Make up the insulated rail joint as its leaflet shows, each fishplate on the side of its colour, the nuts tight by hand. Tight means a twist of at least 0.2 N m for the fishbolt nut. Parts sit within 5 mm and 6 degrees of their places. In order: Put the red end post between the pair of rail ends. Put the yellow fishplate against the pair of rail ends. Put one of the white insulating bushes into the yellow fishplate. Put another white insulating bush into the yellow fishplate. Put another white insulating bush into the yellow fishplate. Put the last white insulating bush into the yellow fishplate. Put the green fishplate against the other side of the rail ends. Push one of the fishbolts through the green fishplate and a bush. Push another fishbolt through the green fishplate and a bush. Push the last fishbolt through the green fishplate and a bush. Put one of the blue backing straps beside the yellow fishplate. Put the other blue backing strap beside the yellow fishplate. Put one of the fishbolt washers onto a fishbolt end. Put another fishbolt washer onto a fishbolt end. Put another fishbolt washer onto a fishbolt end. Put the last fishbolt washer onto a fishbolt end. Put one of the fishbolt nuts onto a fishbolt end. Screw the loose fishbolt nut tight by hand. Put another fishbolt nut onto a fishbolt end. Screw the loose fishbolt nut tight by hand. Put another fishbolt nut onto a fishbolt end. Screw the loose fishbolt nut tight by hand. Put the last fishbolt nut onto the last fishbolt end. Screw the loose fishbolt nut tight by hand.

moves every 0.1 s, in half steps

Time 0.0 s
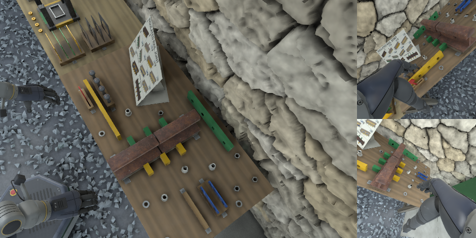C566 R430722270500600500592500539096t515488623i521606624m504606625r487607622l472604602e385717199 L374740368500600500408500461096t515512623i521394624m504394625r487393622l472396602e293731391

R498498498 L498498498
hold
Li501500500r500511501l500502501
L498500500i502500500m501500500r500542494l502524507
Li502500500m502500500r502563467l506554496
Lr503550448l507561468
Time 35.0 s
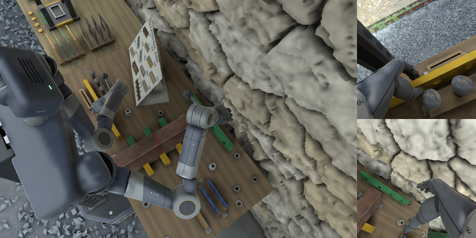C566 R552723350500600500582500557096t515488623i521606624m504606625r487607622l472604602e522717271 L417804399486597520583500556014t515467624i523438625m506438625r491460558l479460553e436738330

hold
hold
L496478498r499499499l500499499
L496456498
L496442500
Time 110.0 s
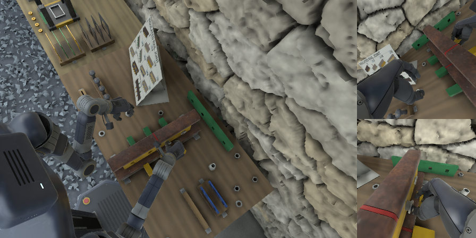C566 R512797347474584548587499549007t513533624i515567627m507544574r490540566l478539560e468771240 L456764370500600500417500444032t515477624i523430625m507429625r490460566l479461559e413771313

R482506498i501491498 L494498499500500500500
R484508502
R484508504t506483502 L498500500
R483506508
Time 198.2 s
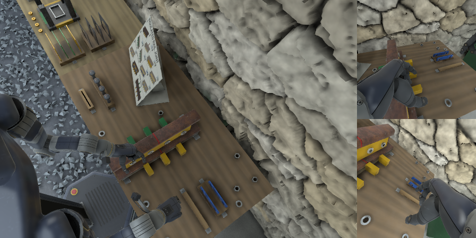C566 R509764269500600500583500556057t515499625i520598626m505545594r490540566l479540559e445769227 L472767312532582453417500444047t516495625i516411625m506457574r490460566l478461559e371772334

hold
Rm500499494
Rm500501496
Rm500501497
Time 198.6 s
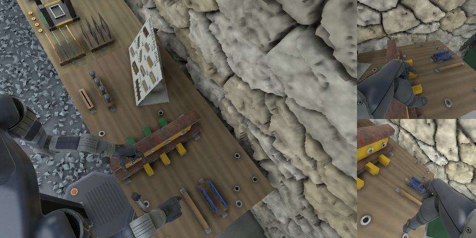C566 R509764269500600500583500556071t515488623i515605624m506543576r490540566l479540559e445769227 L472767312532582453417500444047t516495625i516411625m506457574r490460566l478461559e371772334

hold
hold
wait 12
L490502517509500505500
L480506538519500514500
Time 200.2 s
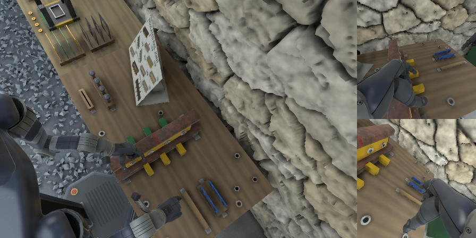C566 R509764269500600500583500556071t515488623i515605624m506544574r490540566l479540559e445769227 L471768315530585457417501444047t516495625i516411625m506457574r490460566l478461559e371772334

L470508559530500521500
L463512572539500526500
L462514578543500530500
L462516580543500530500
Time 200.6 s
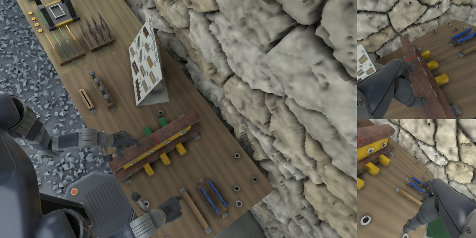C566 R509764269500600500583500556071t515488623i515605624m506544574r490540566l479540559e445769227 L463771332511598484417500444047t516495625i516411625m506457574r490460566l478461559e376772333

L460518580543500530500
L463516576541500528500
L476508547526500518500
hold
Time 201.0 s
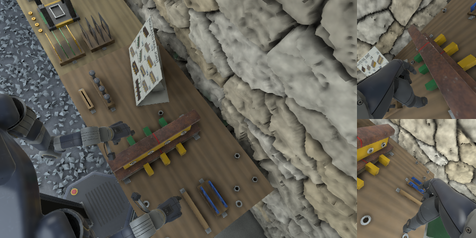C566 R509764269500600500583500556071t515488623i515605624m506544574r490540566l479540559e445769227 L456774346495600507417500444047t516495625i516411625m506457574r490460566l478461559e377772332

hold
hold
hold
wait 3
Le499500490
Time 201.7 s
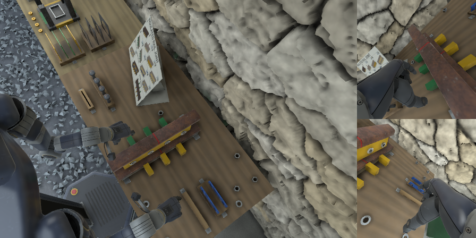C566 R509764269500600500583500556071t515488623i515605624m506544574r490540566l479540559e445769227 L457774346495600507417500444047t516495625i516411625m506457574r490460566l478461559e377772332

hold
Le499500486
hold
Le499500486
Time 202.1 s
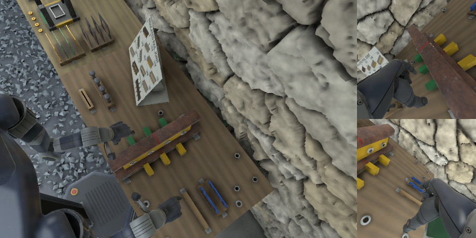C566 R509764269500600500583500556071t515488623i515605624m506544574r490540566l479540559e444769227 L457774346495600507417500444047t516495625i516411625m506457574r490460566l478461559e377772330

hold
Le500498482
Le500498476
Le500498476
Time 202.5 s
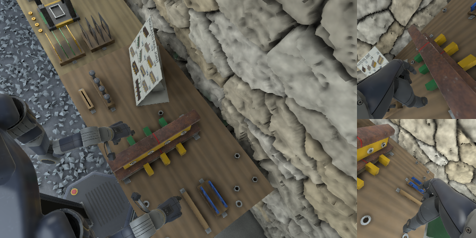C566 R509764269500600500583500556071t515488623i515605624m506544574r490540566l479540559e444769227 L457774346495600507417500444047t516495625i516411625m506457574r490460566l478461559e377772326

Le500498476
Le501496470
Le500494462
Le501490454
